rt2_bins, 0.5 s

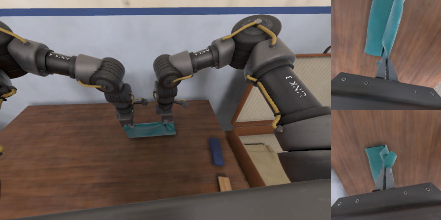R 460 -41 265, 1 0 -100, -100 -4 -1, 3. L 452 127 265, 1 0 -100, -100 -4 -1, 4. Base. Head -6 49. Camera 127 -8 731, 66 -7 -75, -10 -100 0

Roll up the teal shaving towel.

0 85 127 118 128 146 126 255 86 128 117 128 146 127 246 128 128 128 128 128
